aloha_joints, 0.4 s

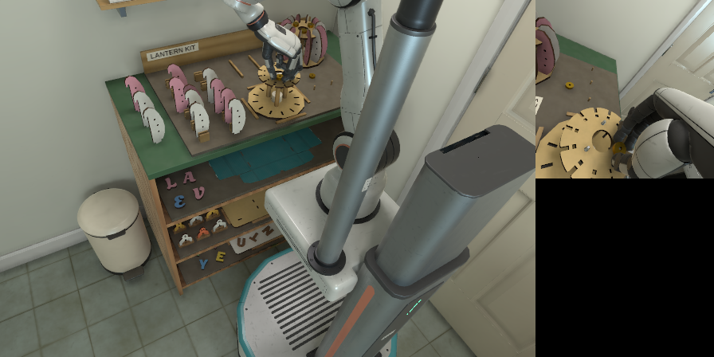R joints -7 18 103 -61 99 104, 536 -63 1010, 1 0 -100, -45 -89 0, 15, tips 21 49 177, 34 86 178, 9 84 178, -14 58 85, -30 58 77. Torso joints 533. Base. Camera -336 526 1699, 55 -37 -75, -49 -87 7
[-0.125, 0.307, 1.801, -1.060, 1.733, 1.819, 0.11, 0.021, 0.049, 0.177, 0.034, 0.086, 0.178, 0.009, 0.084, 0.178, -0.014, 0.058, 0.085, -0.030, 0.058, 0.077, 0.533, 0.000, 0.000, 0.000]

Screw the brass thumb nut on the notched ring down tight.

[0.005, 0.513, 1.502, -0.947, 2.166, 2.092, 0.01, 0.021, 0.049, 0.177, 0.034, 0.086, 0.178, 0.009, 0.084, 0.178, -0.014, 0.058, 0.084, -0.030, 0.058, 0.076, 0.533, 0.000, 0.000, 0.000]
